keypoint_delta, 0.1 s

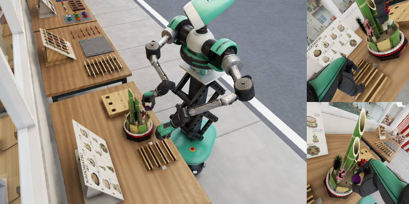R -36 1032 1083, -12 98 -16, -81 -1 58, 18, tips 15 25 124, 15 71 125, 6 45 63, -10 43 56, -22 41 51. L 55 1113 914, -2 100 1, 100 2 7, 25, tips 15 -20 124, 15 -75 126, 7 -43 74, -10 -40 66, -21 -39 59. Base. Camera 1241, 0 67 74, 100 0 0

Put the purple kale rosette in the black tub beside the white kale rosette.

R497502499487499506512500489t501511498i501489498m500500500r500500500l501499501 L500500500504499501495499500t500499500i500500500m500500499r500500500l500499499 B500500500
